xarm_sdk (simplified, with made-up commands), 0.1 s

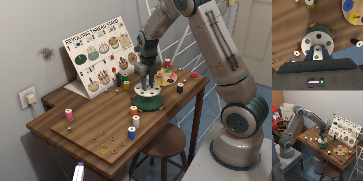R 492 -194 893, -1 0 -100, -41 -91 1, 27. Camera -14 781 1580, 42 -73 -54, -86 -50 0
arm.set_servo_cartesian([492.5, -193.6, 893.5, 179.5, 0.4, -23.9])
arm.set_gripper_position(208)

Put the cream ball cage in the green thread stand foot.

arm.set_servo_cartesian([489.2, -197.8, 888.4, 179.5, 0.4, -24.2])
arm.set_gripper_position(1)
